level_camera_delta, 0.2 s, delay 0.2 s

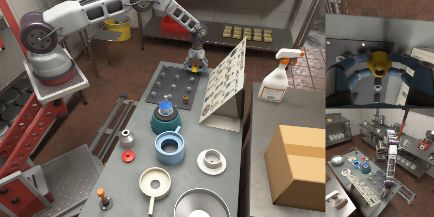R 174 807 1120, 1 100 0, 98 -1 -20, 39, tips 19 -28 131, 18 27 130, -18 26 130, -18 -28 130. Base. Camera 1625, -2 71 70, 100 3 0

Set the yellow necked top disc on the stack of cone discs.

R482438458500500500485t500503499i500496498m500495498r500504499 B500500500
